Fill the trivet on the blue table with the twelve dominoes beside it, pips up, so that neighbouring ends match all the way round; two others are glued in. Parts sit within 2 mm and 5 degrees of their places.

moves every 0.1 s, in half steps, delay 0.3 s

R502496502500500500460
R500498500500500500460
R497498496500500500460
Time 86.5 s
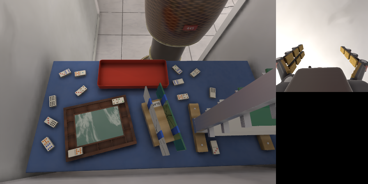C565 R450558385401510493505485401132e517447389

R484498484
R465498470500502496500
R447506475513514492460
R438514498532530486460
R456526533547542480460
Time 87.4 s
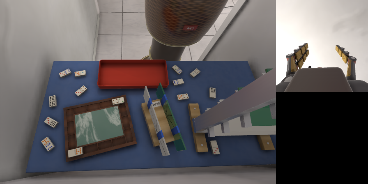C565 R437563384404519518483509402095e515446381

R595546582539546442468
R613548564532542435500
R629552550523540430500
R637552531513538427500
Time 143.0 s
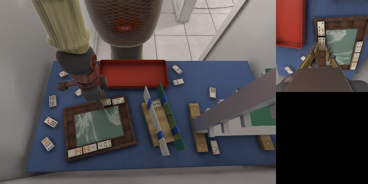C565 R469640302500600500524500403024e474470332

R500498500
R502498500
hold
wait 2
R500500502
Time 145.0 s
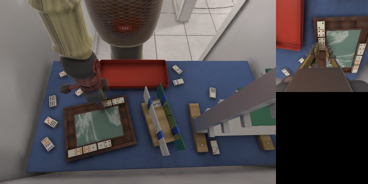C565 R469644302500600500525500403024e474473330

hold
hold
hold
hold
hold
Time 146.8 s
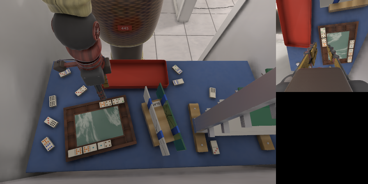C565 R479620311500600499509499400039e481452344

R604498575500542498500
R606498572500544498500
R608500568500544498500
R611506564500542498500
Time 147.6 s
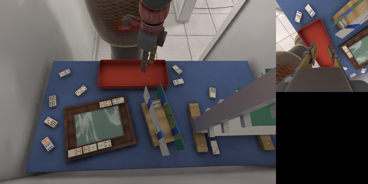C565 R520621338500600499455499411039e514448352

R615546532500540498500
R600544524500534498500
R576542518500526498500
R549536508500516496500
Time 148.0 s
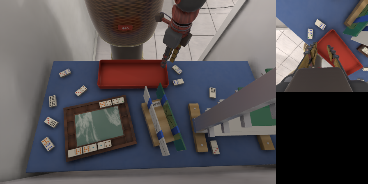C565 R543630346499600499431499427039e538457354

R528530501500508496500
R510520499
R504514500
R502506500
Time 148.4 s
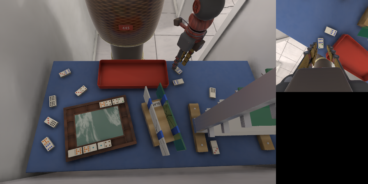C565 R554639349499600500422499437039e547465357

R500502502
hold
hold
hold
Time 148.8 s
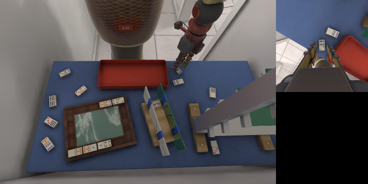C565 R555641349500600500422500437039e547467358

hold
hold
hold
R494498503
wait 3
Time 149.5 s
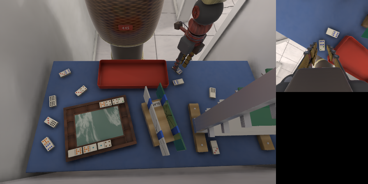C565 R555641349500600500422500437039e547468358

R498504504
R498510504
R498514504
R498516504
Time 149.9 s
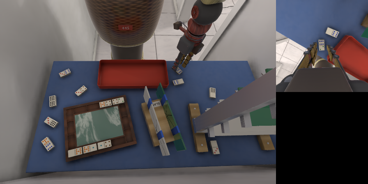C565 R555642349500600500422500437039e547468358

R498516504
R498514504500500500478
R498508502
R498504502
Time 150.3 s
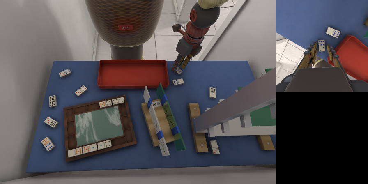C565 R555645349500600500422500437039e547472358

hold
hold
hold
hold
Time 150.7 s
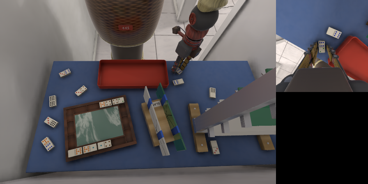C565 R555647349500600500422500437031e547473358

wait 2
R498496504500500500490
hold
Re507504493
Re505504495
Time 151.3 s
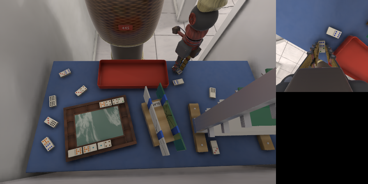C565 R555647349500600500422500437024e547473358

R498496502e503502494
R498486502e498492500
R498472504500500498500e496480503
R498454504e486462514
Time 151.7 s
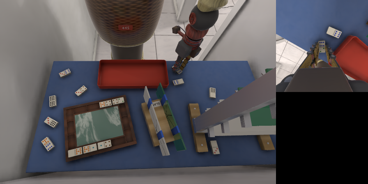C565 R555647349499600500422500437024e547473358

R498440502e481452522
R496424501
R494414499
R490416497500502502500
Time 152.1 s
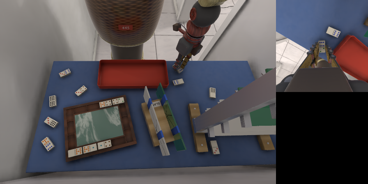C565 R555641350500600500422500437024e544467361

R482416486500504502500
R461420471500508500500
R437430452500512500500
R416444433500516500500
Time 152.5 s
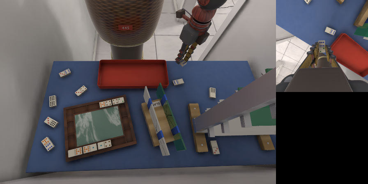C565 R554625349500600499422500438024e536451367

R403460421500518502500
R395478417502520502500
R396492415500522502500
R393500416500522502500
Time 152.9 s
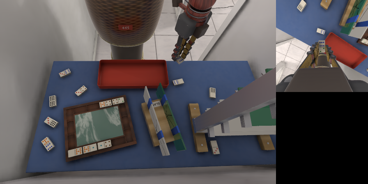C565 R541612338501600500417501445024e521443365

R393506416498520504500
R392520414498520504500
R393536416498520502500
R399552419498520502500
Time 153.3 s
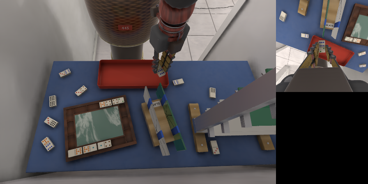C565 R520611321501600501409501458024e506444356

R410562426498518502500
R430566445498514502500
R450566464498510502500
R474560483
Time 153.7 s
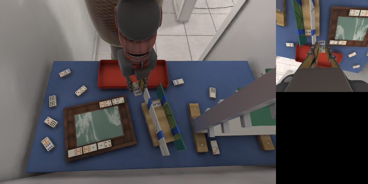C565 R499619304501600500405501470024e494455343

R489554495
R498544500
R500536502
R500524500
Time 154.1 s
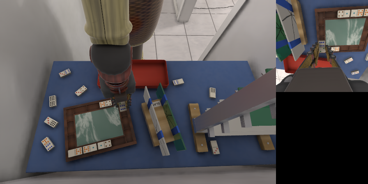C565 R490632297500600500403500476024e490466335

R500516502
hold
R500502502
hold
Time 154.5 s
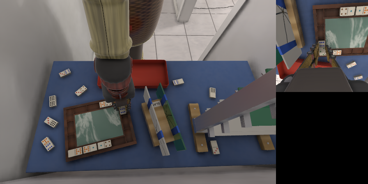C565 R490639297500600500403500476024e490471333

hold
hold
hold
hold
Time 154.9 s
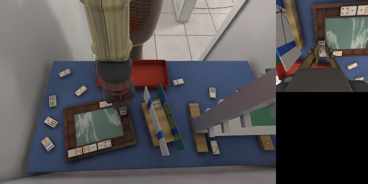C565 R490640297500600500403500476024e490472332

hold
R500496502
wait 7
R500500502
R500504504
R500508504
R500508504
R500508504
R500508502
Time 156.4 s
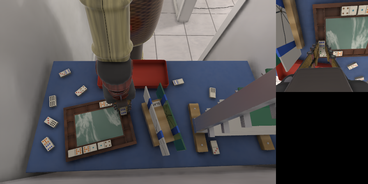C565 R491641297500600500403500476024e490473332

R500506502
R498504502
hold
R498500502
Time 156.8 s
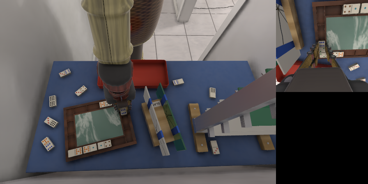C565 R491643297500600500403500476024e490474331

R500498502
hold
hold
hold
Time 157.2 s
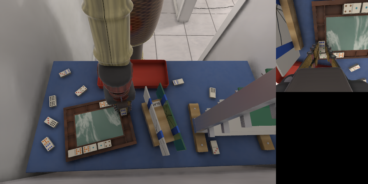C565 R491644297500600500403500476024e490475331

R498498502500500500510
R498498502500500500508
hold
R500498502
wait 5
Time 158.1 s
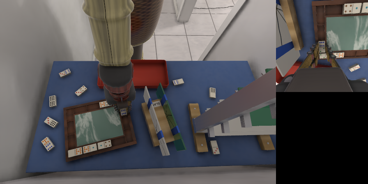C565 R491644297500600500403500476024e490475331

hold
hold
hold
hold
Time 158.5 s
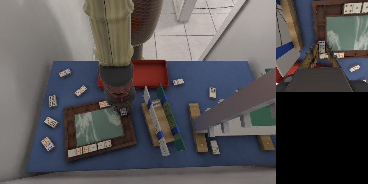C565 R491644297500600500403500476032e490475331

hold
R498488502500500500507
R498476502
R500456502
R500442502
R500426500
R500418502
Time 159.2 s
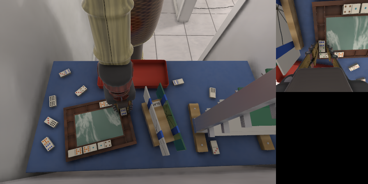C565 R491641297500600500403500476032e490472332

R501410504500498500500
R507408507500494500500
R526410517500480500500
R549416528502464500500
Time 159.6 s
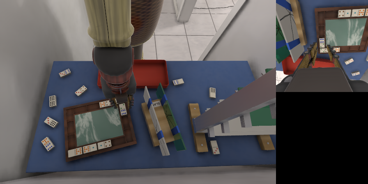C565 R491627297500600499403500476039e490459340

R575430544502446500500
R598448554502430500500
R611482564500418500500
R617514567500414498500
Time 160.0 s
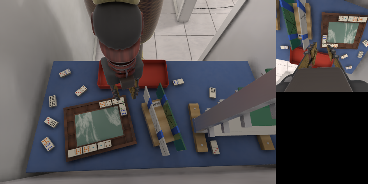C565 R498609301500600499409499459039e496445352

R618546569502414498500
R619564567502414498500
R617576567502414500500
R613578564500416498500
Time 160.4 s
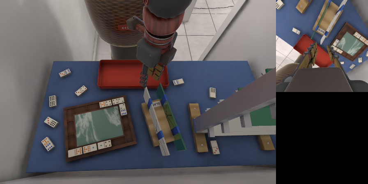C565 R524609315499600499451499413039e510444357

R598576558500426498500
R578572550500440496500
R552564535500460496500
R530556520500476498500
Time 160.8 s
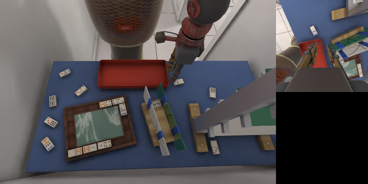C565 R544623326499600500500500400039e529456356

R511546507500488498500
R502536502
R498524502
R498514502
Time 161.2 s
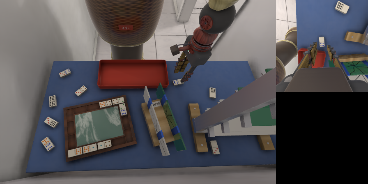C565 R554635332499600500525500403039e538466354

R498508504
hold
hold
hold
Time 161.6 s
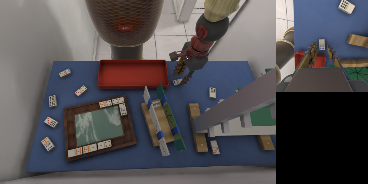C565 R554641332500600500526500403039e539470352

R500502500
R500508500
R500514502
R500516502
R498516502
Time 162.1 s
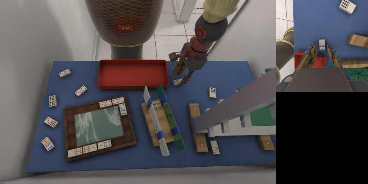C565 R554642332500600500526500403039e540471351

R498514502498500500478
R498508502
hold
R498498502
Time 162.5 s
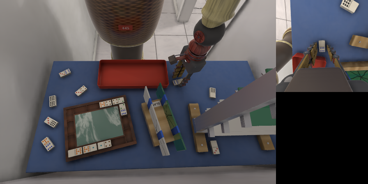C565 R554646332500600500526500403039e541474350

hold
hold
hold
hold
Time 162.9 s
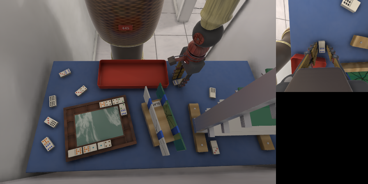C565 R554647332500600499526499403030e541475350

hold
hold
R500488502500500500490
R500476502
R498458502
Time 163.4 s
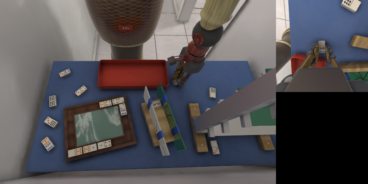C565 R554647332500600499526499403024e541475350

R498444504
R498430502
R498424502
R494418497502504500500
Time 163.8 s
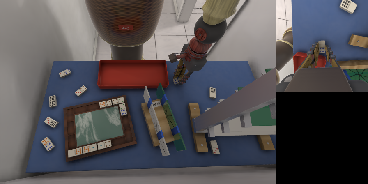C565 R554640332500600499526499403024e539468353

R487418492502510500500
R470420478500522500500
R450428462500536500500
R428440445500554500500
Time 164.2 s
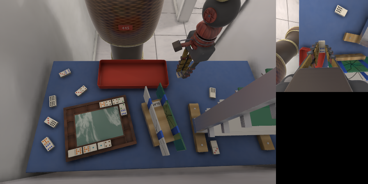C565 R553624331500600500523500403024e533455359

R410452430502566500500
R401470421500574500500
R397486419500576502500
R395500420500578502500
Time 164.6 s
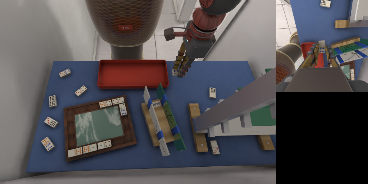C565 R540612321501600500489500401024e520447359

R395506419500578502500
R395524419500580502500
R397538419498578502500
R402554425498572502500
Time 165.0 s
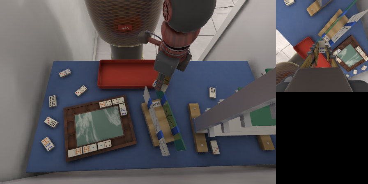C565 R520611304501600501440501420024e507448351

R414560433498564502500
R432564449498550502500
R454564466498536502500
R476560483498520502500
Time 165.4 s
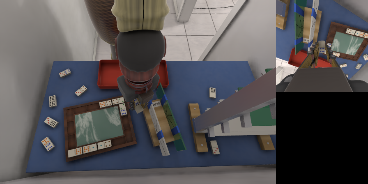C565 R500621289501600501408501460024e496459339

R491554495
R498544500
R498534502
R498522500
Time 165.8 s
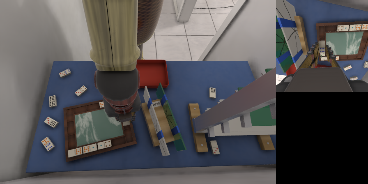C565 R494633283500600500403500476024e492470332

R498516502
R500508502
hold
hold
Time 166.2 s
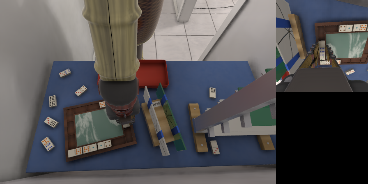C565 R494639283500600500403500476024e492475329

hold
R498500502
R500504502
R500508504
R500508502
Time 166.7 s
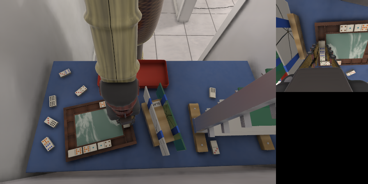C565 R494640283500600500403500476024e492475329

R498508502
R498508502
R500506504
R500504504
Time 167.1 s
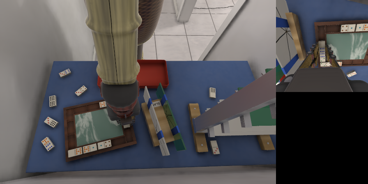C565 R494642283500600500403500476024e492477328

hold
R498500502
hold
hold
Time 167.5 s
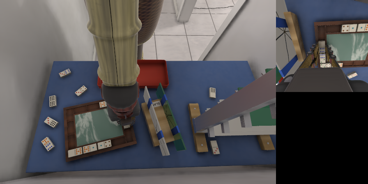C565 R494644284500600500403500476024e492479328

R498498502500500500510
R498498502500500500508
hold
R500498502
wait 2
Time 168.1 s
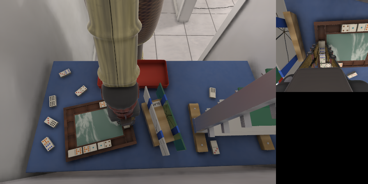C565 R494644284500600500403500476029e492479328

hold
hold
R498488502500500500507
R498476502
R498460502
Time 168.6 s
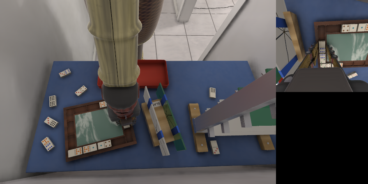C565 R494644284500600500403500476032e493479328

R500446504
R500432500
R500426502
R505422507500502500500
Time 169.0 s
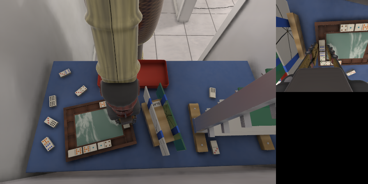C565 R494637284500600500403500476038e492473330

R514424514
R537428527500506500500
R557438541500508498500
R582452556502512498500
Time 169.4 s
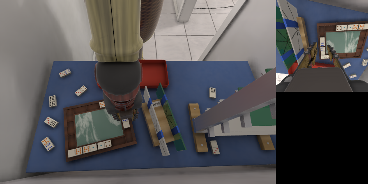C565 R496622285500600499403499477039e493461337

R599468563502514500500
R611482564502514500500
R613492560500514498500
R616498557500516498500
